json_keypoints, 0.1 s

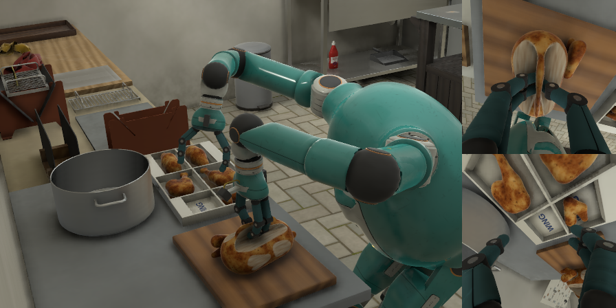R 488 -137 120, 27 22 -94, -92 36 -18, 98, tips 0 -58 146, 12 58 147, -12 57 147. L 438 211 107, 0 1 -100, 43 -90 -1, 0, tips 0 6 144, 12 -7 146, -12 -9 146. Base. Camera 683 1290 804, -17 -89 -42, -97 22 -6
{"right": {"points": [455.7, -163.8, 232.3, 542.1, -158.0, 130.3, 433.6, -115.8, 109.4], "thumb": [0.0, -58.0, 145.7], "index": [11.5, 57.6, 146.6], "middle": [-11.5, 57.1, 146.8]}, "left": {"points": [438.1, 210.1, 226.9, 442.6, 202.1, 106.8, 433.9, 220.1, 107.0], "thumb": [0.0, 6.1, 144.2], "index": [11.5, -6.6, 145.7], "middle": [-11.5, -8.8, 146.0]}, "base": [0.0, 0.0, 0.000]}

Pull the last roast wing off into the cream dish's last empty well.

{"right": {"points": [449.9, -148.3, 237.1, 524.5, -145.5, 126.1, 425.8, -79.8, 124.7], "thumb": [0.0, -58.3, 145.6], "index": [11.5, 57.3, 146.6], "middle": [-11.5, 57.5, 146.8]}, "left": {"points": [437.8, 209.9, 227.1, 442.7, 201.8, 107.1, 434.0, 219.8, 107.2], "thumb": [0.0, -20.2, 127.1], "index": [11.5, 16.3, 132.7], "middle": [-11.5, 13.2, 135.7]}, "base": [-0.1, 0.0, 0.000]}
